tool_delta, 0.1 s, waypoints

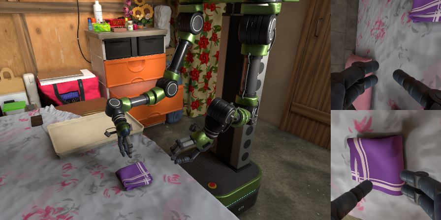R -178 626 884, 19 92 -33, -50 38 78, 39, tips 0 -28 145, 12 28 146, -12 29 146. L 37 501 682, -83 51 -22, 45 85 28, 20, tips 0 19 146, 12 -18 146, -12 -18 146. Base. Camera 1192, 0 41 91, 100 0 0

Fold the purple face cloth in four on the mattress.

R499505518503499500496t500505499i500495499m500497499 L500500500500500499501t500501499i500500500m500500500 B500500500
